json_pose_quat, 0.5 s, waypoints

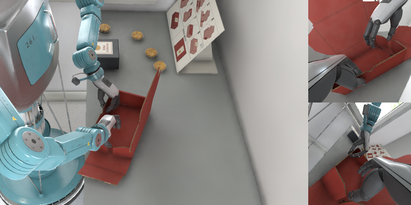R 400 -100 866, 26 16 -95, 4 98 17, 60, tips 15 9 125, 21 84 126, 4 84 125. L 341 33 828, 0 -27 -96, -100 3 -1, 0, tips 13 -39 124, 20 -50 124, 5 -53 123. Base. Camera 567 -756 1956, -4 61 -79, 97 20 11
{"right": {"position": [0.400, -0.100, 0.866], "rotation": [0.129, 0.029, 0.988, 0.084], "gripper": 0.060, "thumb": [0.015, 0.009, 0.125], "index": [0.021, 0.084, 0.126], "middle": [0.004, 0.084, 0.125]}, "left": {"position": [0.341, 0.033, 0.828], "rotation": [0.094, 0.690, -0.711, 0.096], "gripper": 0.000, "thumb": [0.013, -0.039, 0.124], "index": [0.020, -0.050, 0.124], "middle": [0.005, -0.053, 0.123]}, "base": [0.000, 0.000, 0.000]}

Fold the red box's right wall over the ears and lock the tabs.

{"right": {"position": [0.412, -0.097, 0.819], "rotation": [0.290, 0.012, 0.957, 0.005], "gripper": 0.059, "thumb": [0.015, 0.009, 0.124], "index": [0.021, 0.084, 0.125]}, "left": {"position": [0.340, 0.036, 0.820], "rotation": [0.094, 0.692, -0.710, 0.088], "thumb": [0.018, -0.065, 0.113], "index": [0.020, -0.036, 0.117], "middle": [0.005, -0.048, 0.121]}, "base": [0.000, -0.001, 0.000]}
